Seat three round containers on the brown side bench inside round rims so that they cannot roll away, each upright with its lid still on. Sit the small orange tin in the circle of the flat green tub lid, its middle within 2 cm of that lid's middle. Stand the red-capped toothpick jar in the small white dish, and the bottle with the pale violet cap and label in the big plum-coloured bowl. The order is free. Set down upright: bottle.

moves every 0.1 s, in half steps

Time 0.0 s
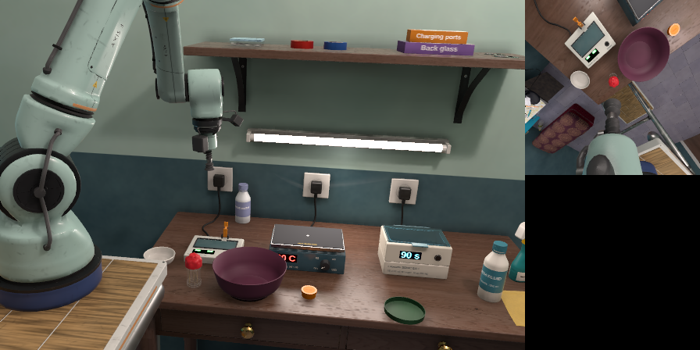C519 R473588517504600501585497447040e455470452

R498498498
R501502508502502498500
R502510527504506499500
R503520545511510496500
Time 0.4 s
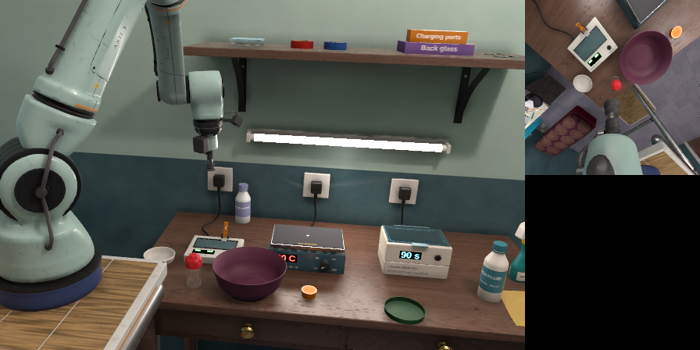C519 R474590521505600503583498445040e455471454

R505526559517516492500
R505528563522522491500
R505526561524524489500
R505526559525524492500
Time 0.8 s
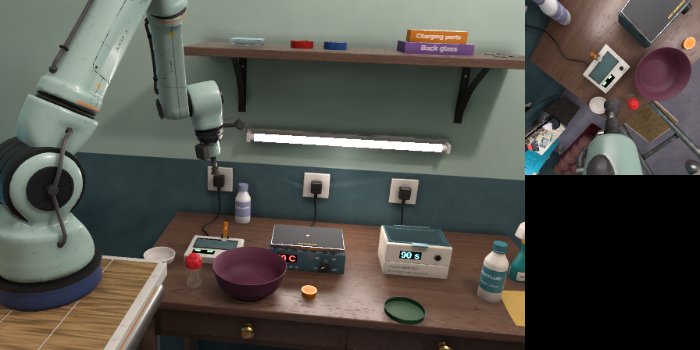C519 R475596535513598517573502432040e453475465

R506524555525526494500
R505520551523526495500
R503518547521526497500
R505516547518526499500
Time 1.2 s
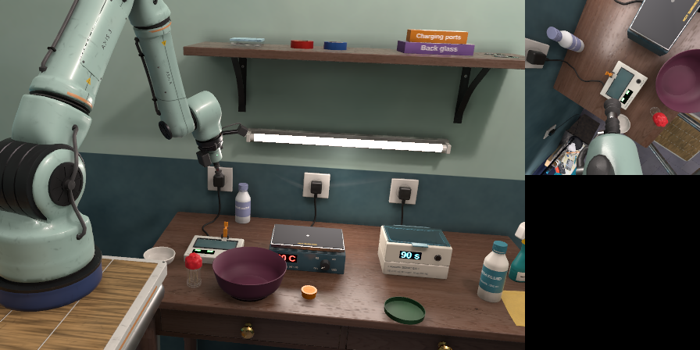C519 R477602546520594529558512420040e438479480

R504514553518528501500
R508516558516530502500
R507518560512532504500
R510520558509534505500
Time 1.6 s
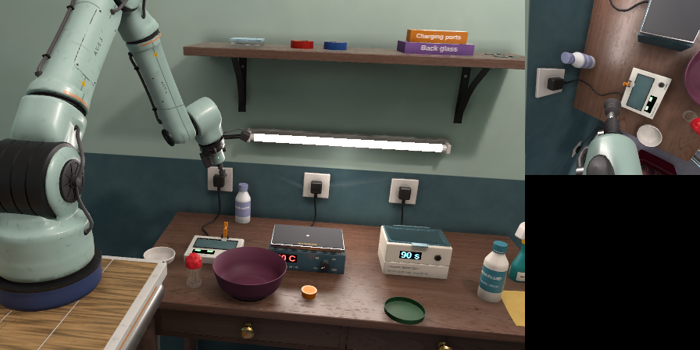C519 R478606560525591533538522410040e427487494

R509518560507534507500
R507516564503532508500
R510514566503534508500
R510512568503534508500
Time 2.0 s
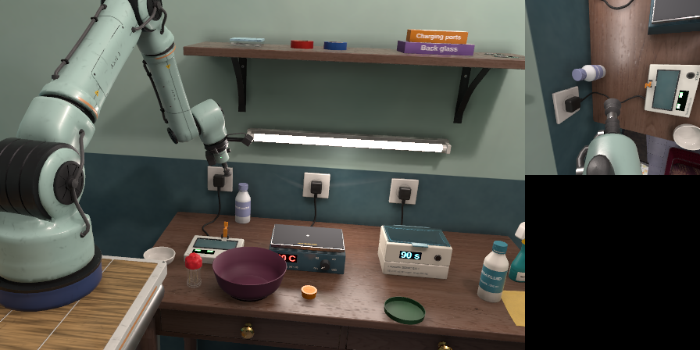C519 R481611574527592529512526404040e436495499

R512508572503534508500
R515506577503534507500
R514508581503530507500
R513510575503526505500
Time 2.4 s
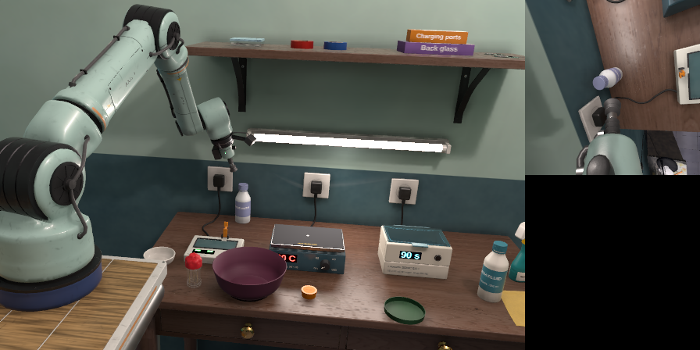C519 R484613592528593523487528405040e444508507

R514512555504520503500
R509512534504512501500
R504506515
hold
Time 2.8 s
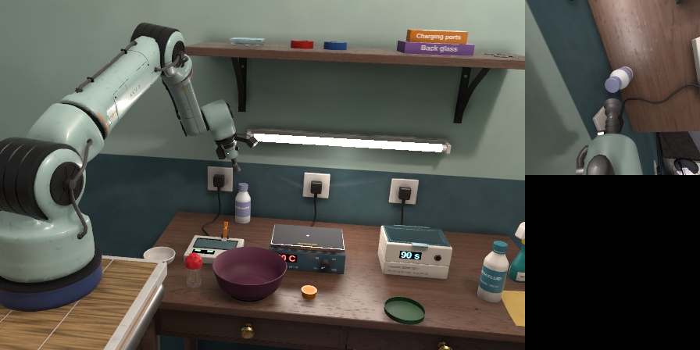C519 R486615599530593523479529407040e445518511

hold
R498496498500500500500
hold
R502504500
R511524506
R519542509
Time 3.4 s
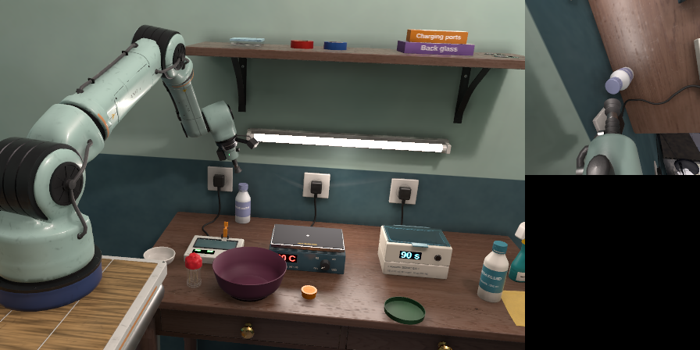C519 R487618599530593523479529407040e446520512

R519548509
R517544511500500500460
R511534508
R507522505
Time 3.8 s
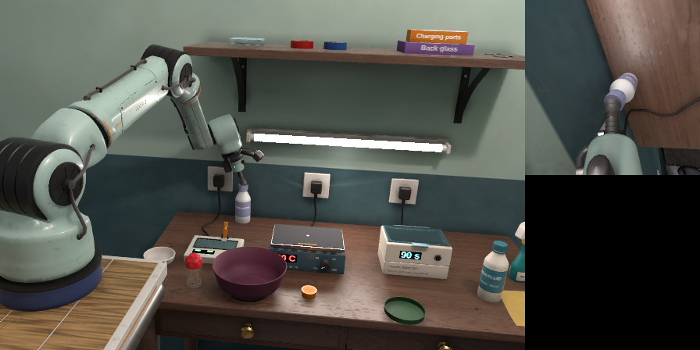C519 R491628602529593522479529407000e449530515

R504512503
R500508500
R498504498
hold
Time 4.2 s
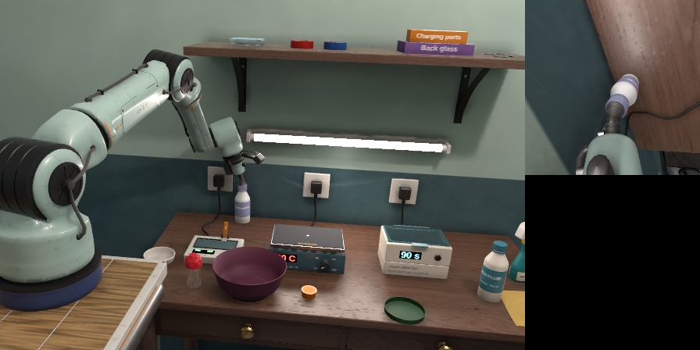C519 R491629602529593522479529407000e449532516

hold
R496486489
R491468478
R490446458504500499500
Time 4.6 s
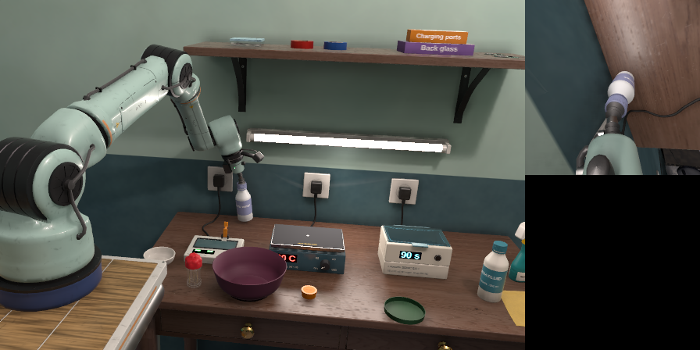C519 R491628601529593522479529407000e449528514

R493436438506500499500
R499438421507502497500
R507446412508504497500
R512450407508504497500
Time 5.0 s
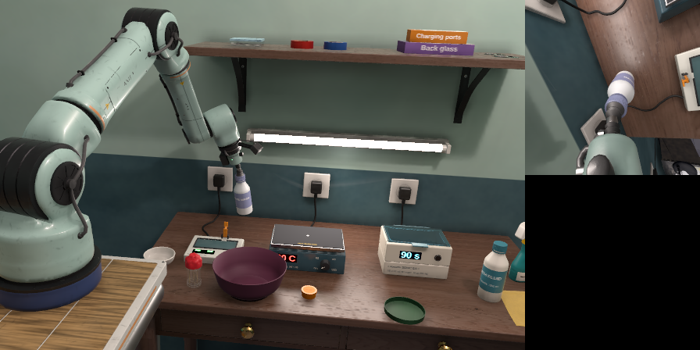C519 R490614584531591527478534409000e442507506

R516456405508504497500
R516464405506506499500
R514468403502506500500
R513474401500506500500
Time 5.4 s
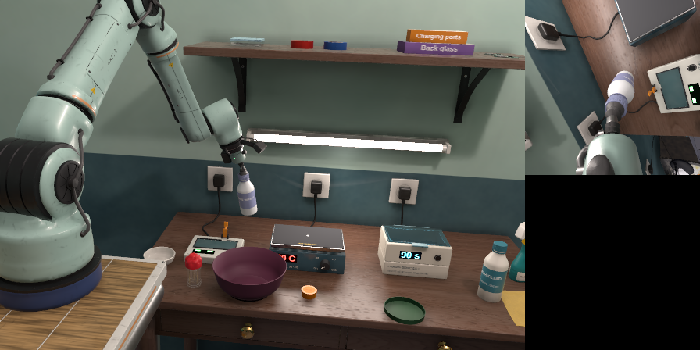C519 R494606563533590529475538411000e435493498

R513480399498506502500
R513484399498508502500
R511486397495508503500
R509490398493508507500
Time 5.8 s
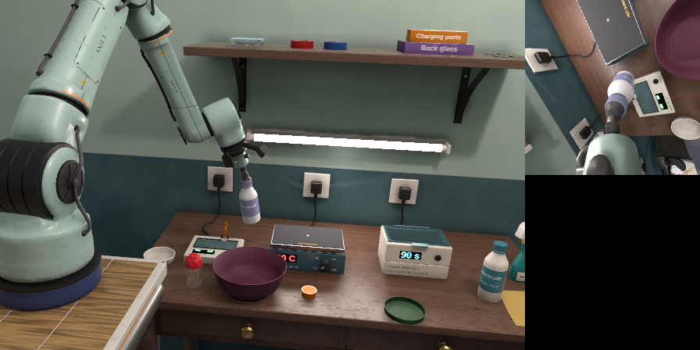C519 R496603540532591526469536412000e432485490

R509496398491510509500
R509498398488512510500
R507498398486512512500
R508500402488512512500
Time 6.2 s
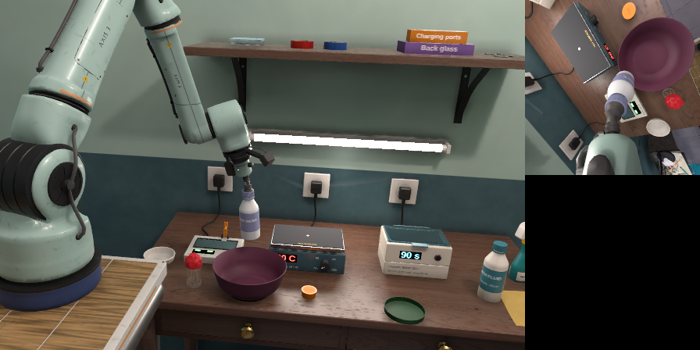C519 R498603518527595515459525412000e441478478

R507504410491512509500
R504508432495510505500
R502508456497508504500
R501504478
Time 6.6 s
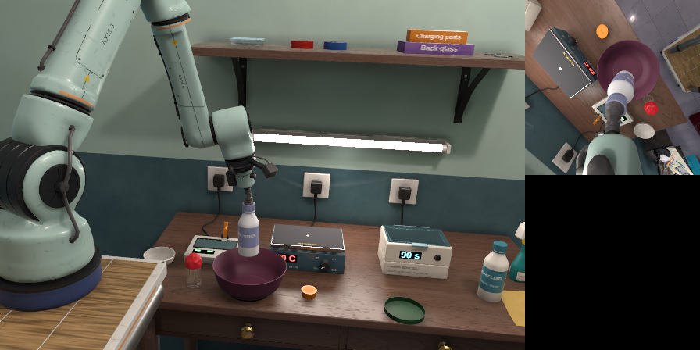C519 R499605503522597509451519415000e447476471

hold
hold
hold
R500498498
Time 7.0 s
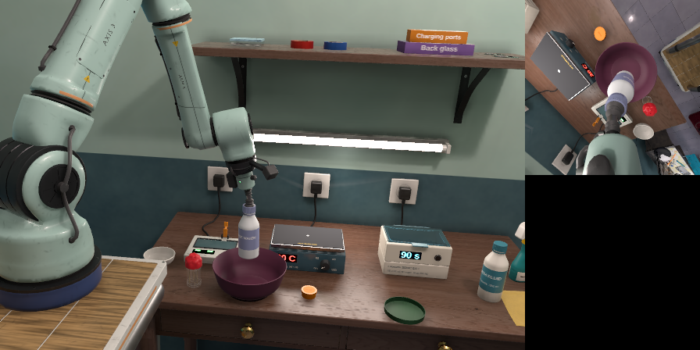C519 R499605502522597508451518415000e447476471

R502508500
R506524503
R505542505
R504556503
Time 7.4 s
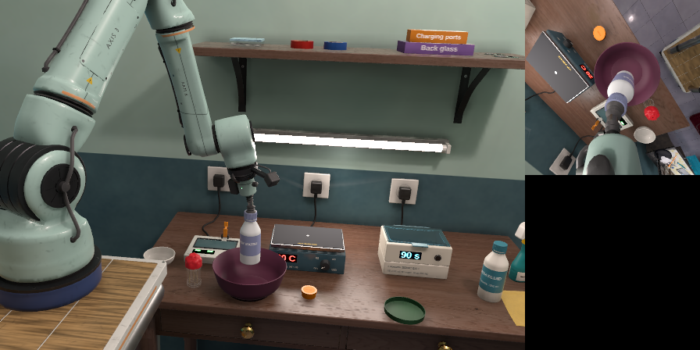C519 R500611503522597508451518415000e448480478

R502562500
R500560500
R498548498
R498536498
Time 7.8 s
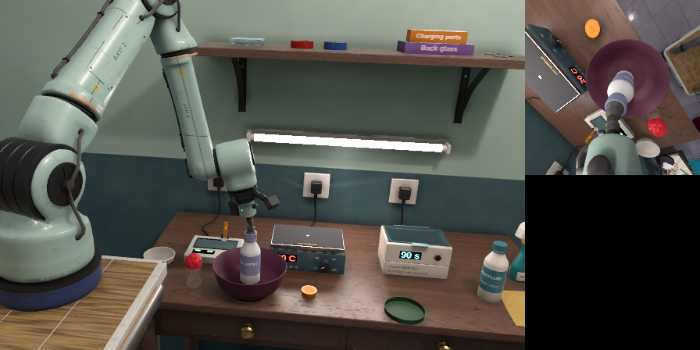C519 R501624503522597508451518415000e447491492

R498524500
R500512500
R500506500500500498530
hold
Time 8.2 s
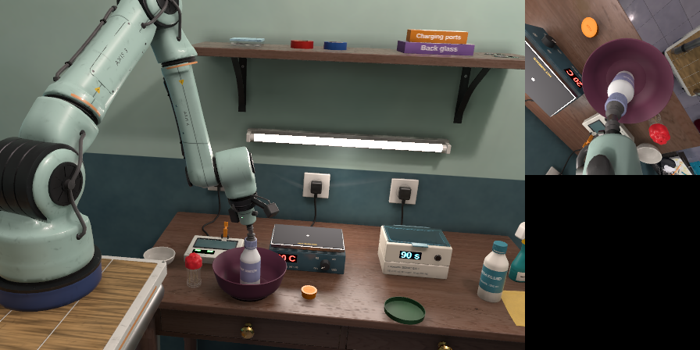C519 R501628503522597508451519415000e446495496

hold
hold
hold
R498500498
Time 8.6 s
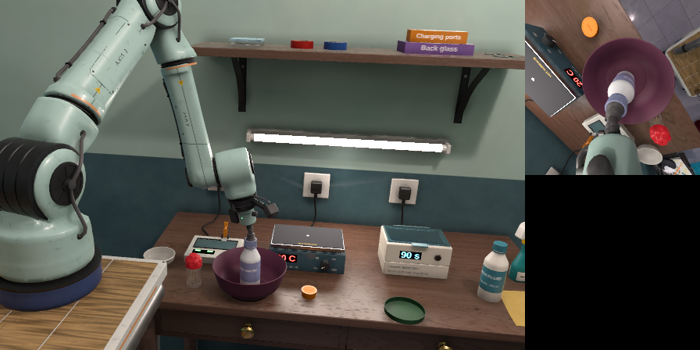C519 R501628503523597508451519415040e446496496

hold
hold
R496482497502502500500
R488466498502504498500
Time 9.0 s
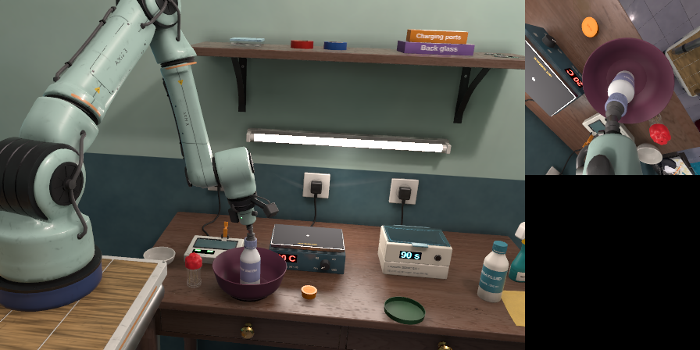C519 R501627503523597509450519415040e446494495

R462466498509508491500
R434474498516512486500
R421484499521518483500
R419494498520522485500
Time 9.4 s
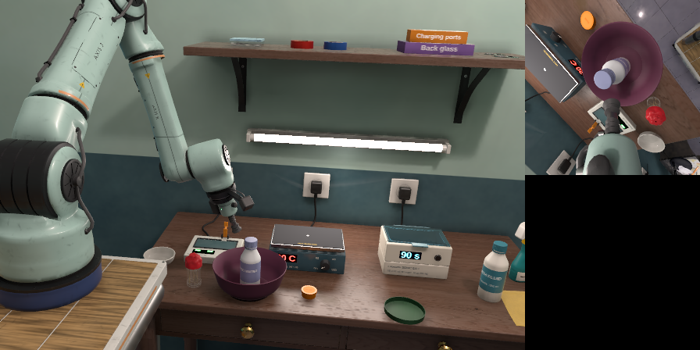C519 R488621503532593516445532423040e424494501

R411500497513526492500
R405506498504528499500
R405510498495522503500
R413514499493516505500
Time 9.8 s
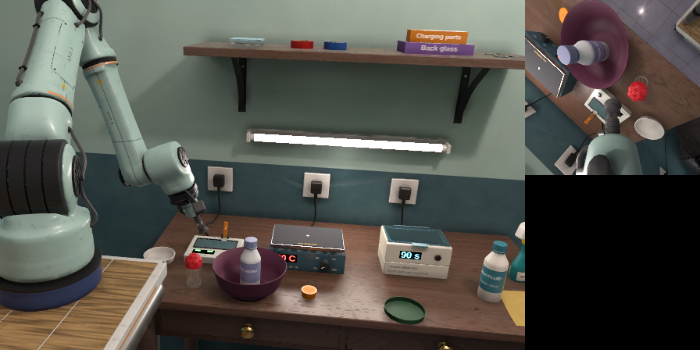C519 R468623503538592514433537436040e400498503

R437518499493510503500
R462518500
R484510500
hold
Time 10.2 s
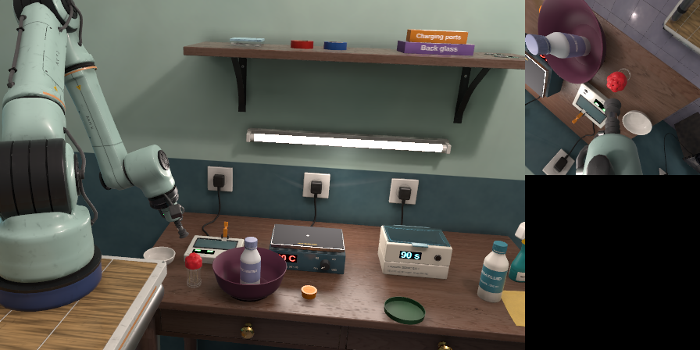C519 R459626504537592510430535438040e391501503

hold
hold
R498498498
R500502498
R508522499500502502500
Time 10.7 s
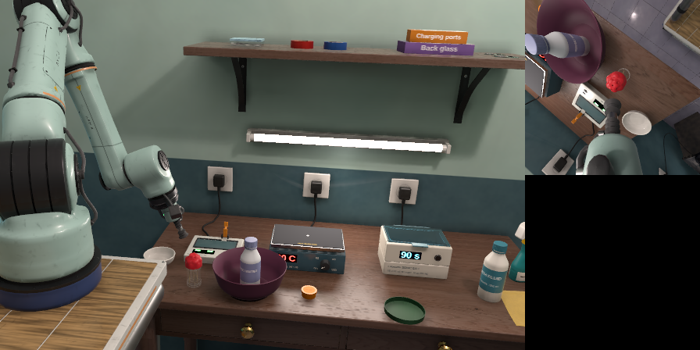C519 R459626504537592510430535438040e391501503

R516542498
R518548499500502502500
R518544503500500502460
R514534500500500502500
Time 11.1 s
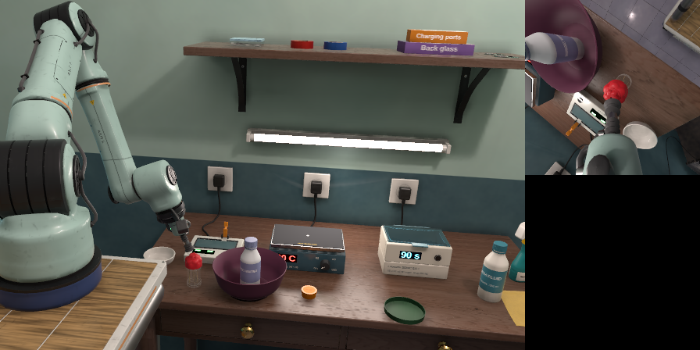C519 R463637504536593509428533439040e397511511

R508522499
R504510499
R502504500
R502504500
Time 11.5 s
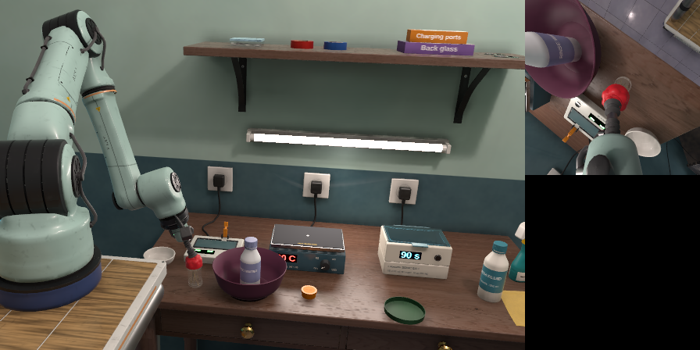C519 R464640504535593509428533439000e400514513

hold
hold
hold
R500482500
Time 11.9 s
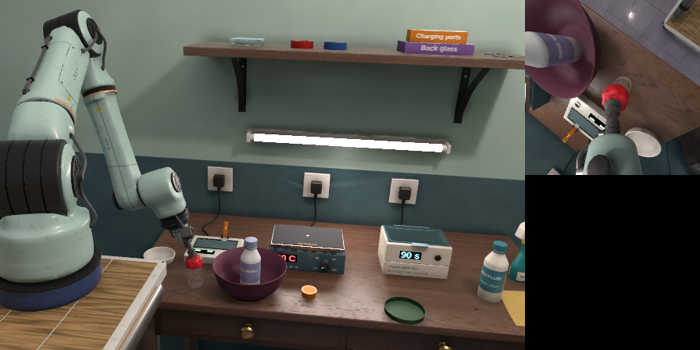C519 R464640504535593509428532439000e400514513

R498460502502496498500
R484442512504488499500
R470434528506480499500
R455448542506472499500
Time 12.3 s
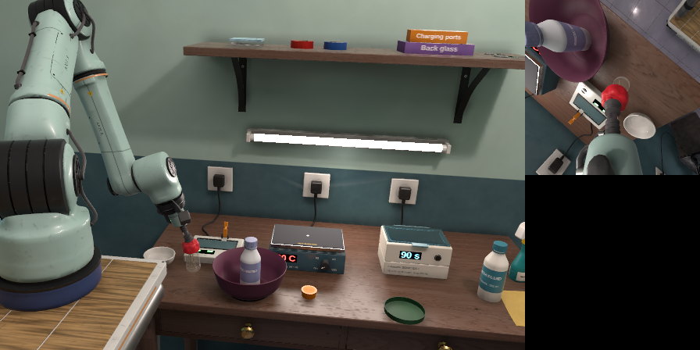C519 R460629508535593514434535434000e395502505

R446468551506466499500
R442484554502464500500
R439494556495466503500
R440500554491468505500
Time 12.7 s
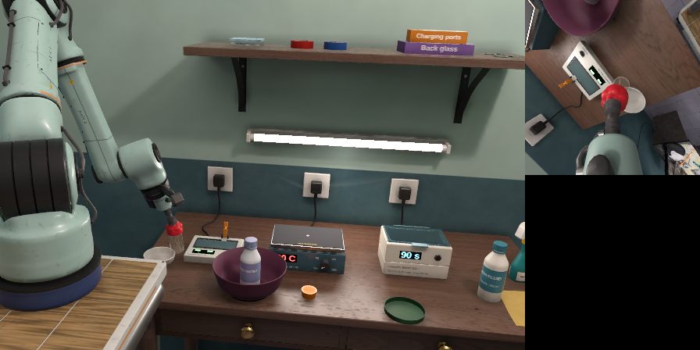C519 R449625518530593523451536421000e387498499

R442502552489470504500
R453506542493476505500
R470508528495486503500
R486506514498494502500
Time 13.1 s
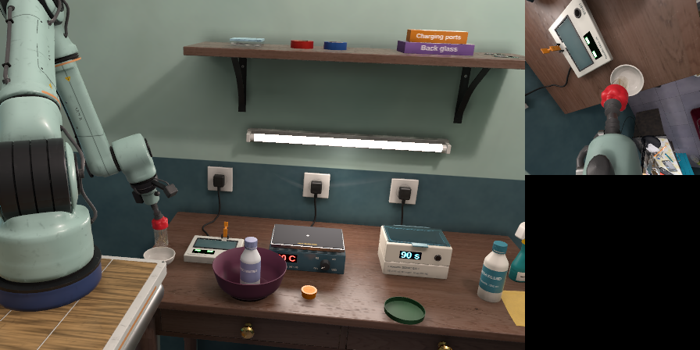C519 R438626529522595522467528410000e387496498

hold
R500498498
hold
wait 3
R500496498
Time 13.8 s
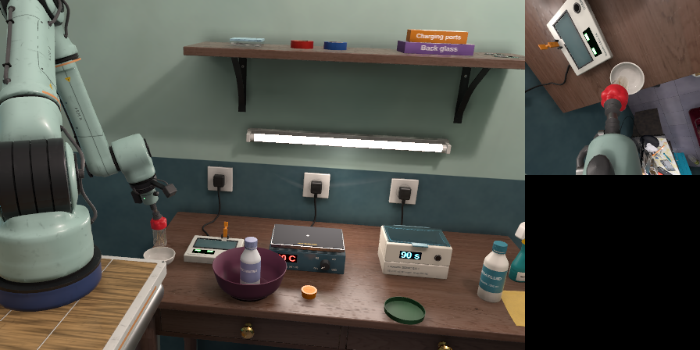C519 R437627530522595522468528410000e387497498

hold
hold
hold
R498514498
R496530497
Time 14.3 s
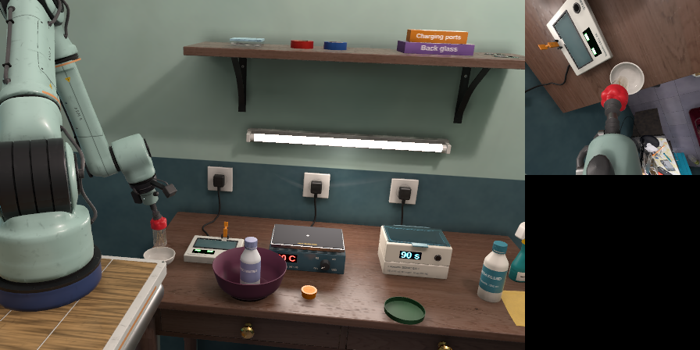C519 R437627530522595522468528410000e386498499

R496536499
R498538500
R500532498
R500524498
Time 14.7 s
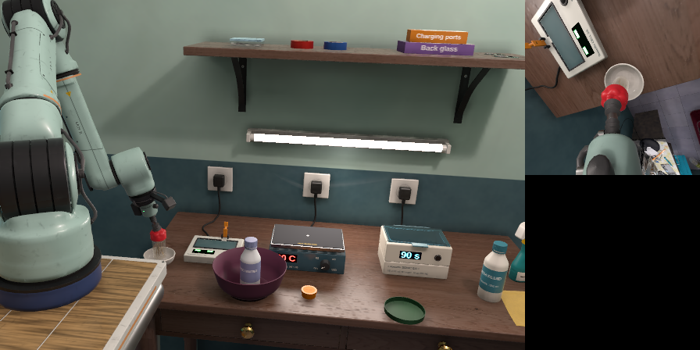C519 R436636529522595522468528410000e384506504

R500514500
R500508498500498500530
R500504498
R500502498500500500500
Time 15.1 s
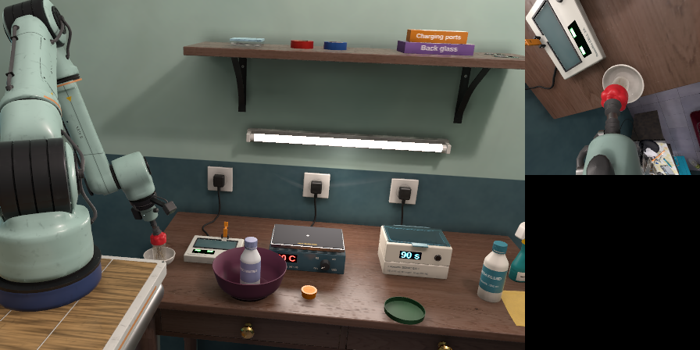C519 R436638530522595522469528409040e384508505

hold
hold
hold
R500478498500498500500
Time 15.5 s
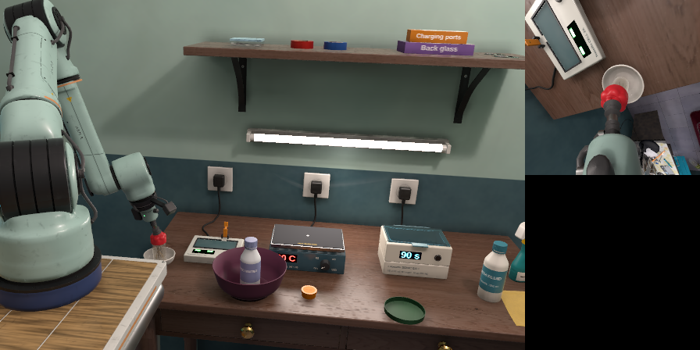C519 R436638530522595522468528409040e384508505

R505454497502494498500
R522434487505488493500
R542424476508484489500
R566434465510480487500
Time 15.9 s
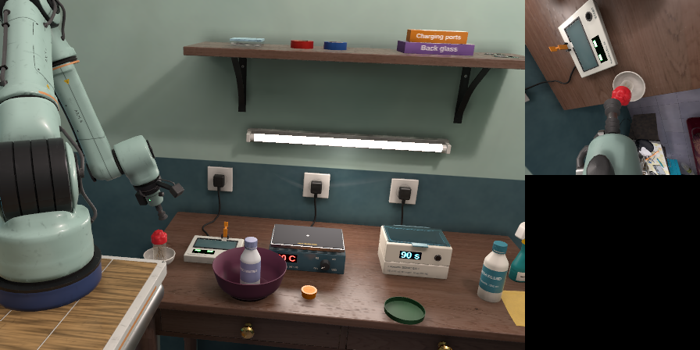C519 R443624526525593528480534408040e384498498

R585454456508480485500
R594472451498478488500
R596486449489474490500
R598494450487470490500
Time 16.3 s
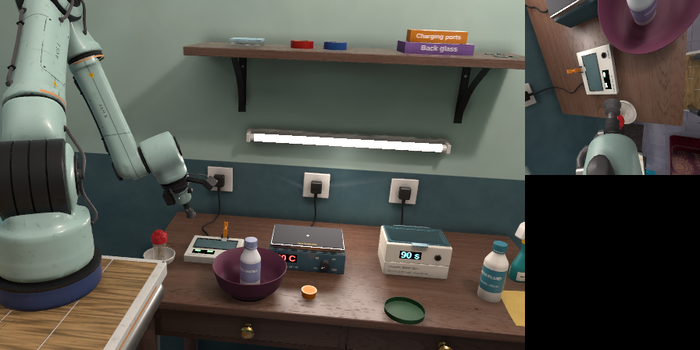C519 R464619516527591530500532405040e395496500

R598498450490468488500
R594498451494468487500
R590498455498466484500
R583498458503468480500
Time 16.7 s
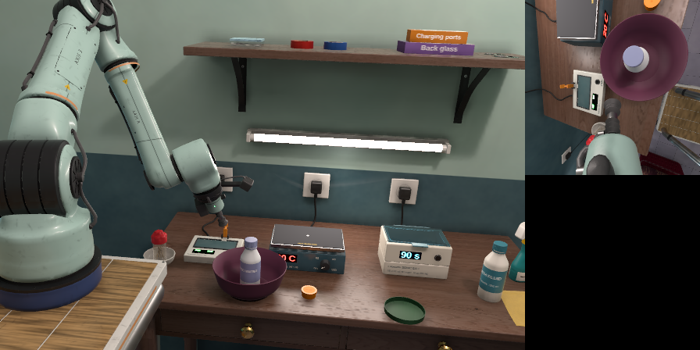C519 R485619506529589534528526407040e410501506

R579498457503470478500
R577498459501470478500
R574498462499470480500
R579500461494470483500e570548518
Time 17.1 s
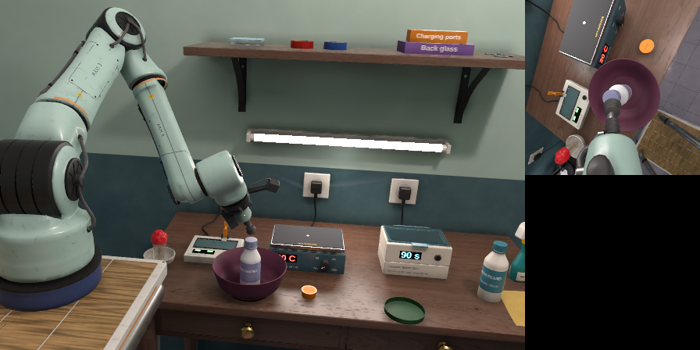C519 R502619497534585541552519417040e423512513

R585504458488470486500
R587514460483468491500
R586526466480468497500
R580542477482470501500
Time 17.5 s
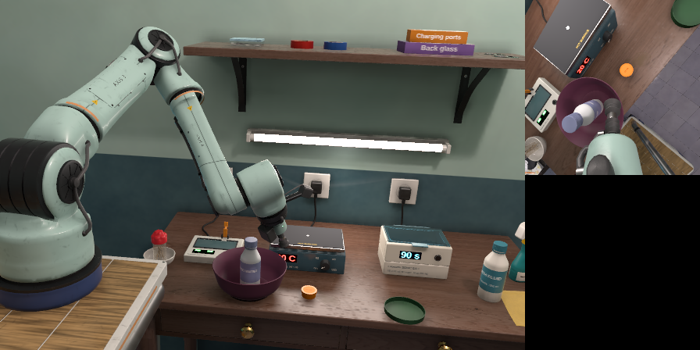C519 R521624490528588537571506430040e442522514

R570556488481470503500e575566501
R555570500483468504500
R539576510488468502500
R524564514492476501500
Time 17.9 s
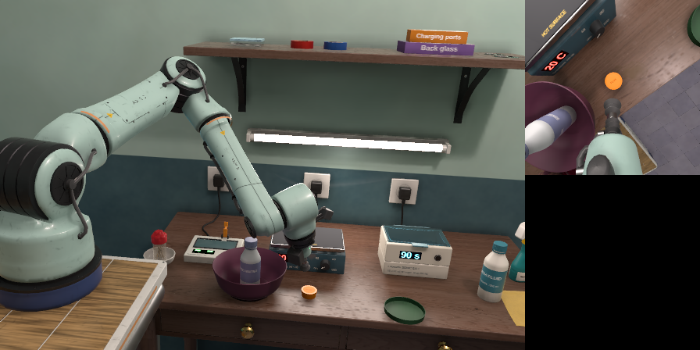C519 R533640491518593532586501449040e456537514

R512544512494484499500
R503522507
hold
hold
R498496498
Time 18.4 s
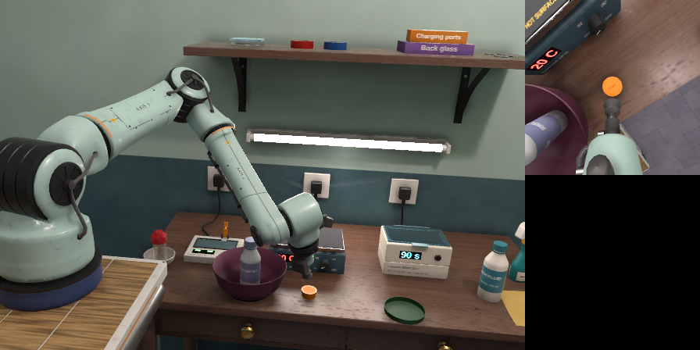C519 R534645492516594531588500453040e458543515

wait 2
R496496497
hold
R496496499
hold
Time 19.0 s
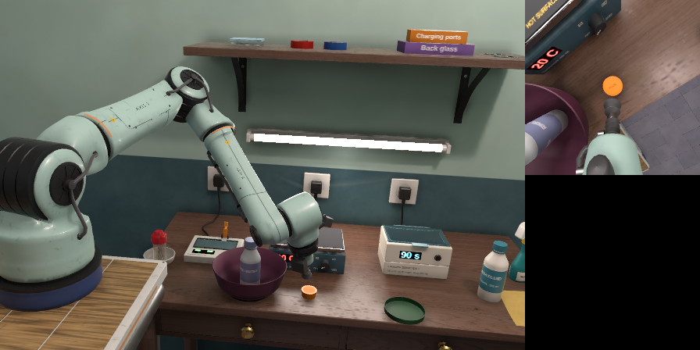C519 R534644492517594531588500453040e458542515

hold
hold
R503520505
R506542511
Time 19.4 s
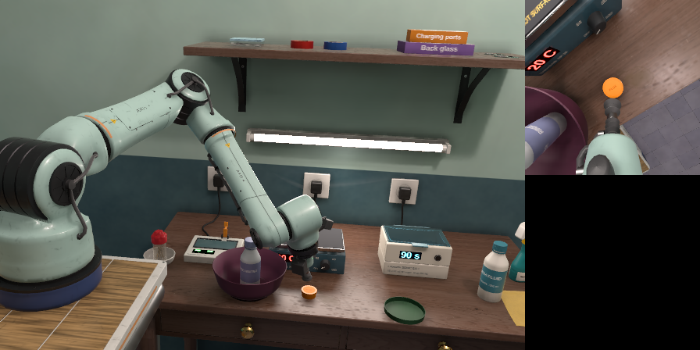C519 R534648493516594531588500453040e458544515

R506548513e508546503
R506544513500500502460e506544503
R504536511e506534501
R503526507
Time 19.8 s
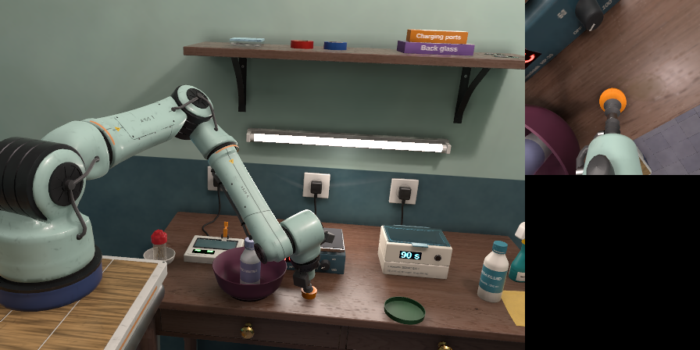C519 R536657496515594531588501453000e460553515

R501516504500500498500
R500510502
hold
hold
